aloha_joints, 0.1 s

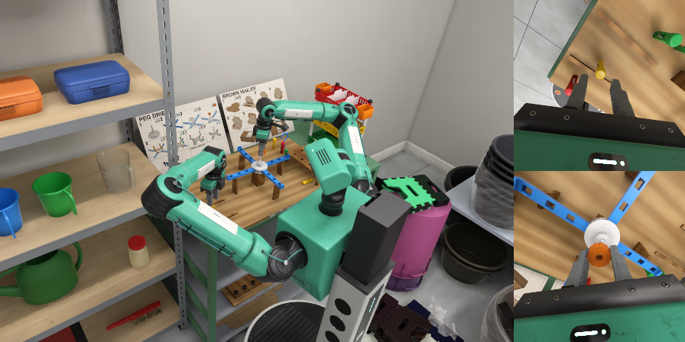R joints 118 41 -94 103 -67 99 -150, 537 -182 196, 1 0 -100, -55 84 0, 32. L joints 134 34 -121 114 -59 72 -95, 493 135 121, 1 -1 -100, 33 -94 2, 34. Torso joints 455. Base. Camera -418 921 1166, 53 -60 -60, -71 -70 7
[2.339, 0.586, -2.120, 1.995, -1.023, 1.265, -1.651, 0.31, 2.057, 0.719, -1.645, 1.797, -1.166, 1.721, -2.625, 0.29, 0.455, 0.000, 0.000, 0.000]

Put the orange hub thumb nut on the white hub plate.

[2.339, 0.586, -2.120, 1.995, -1.023, 1.265, -1.650, 0.31, 2.035, 0.714, -1.636, 1.809, -1.179, 1.713, -2.693, 0.00, 0.455, 0.000, 0.000, 0.000]
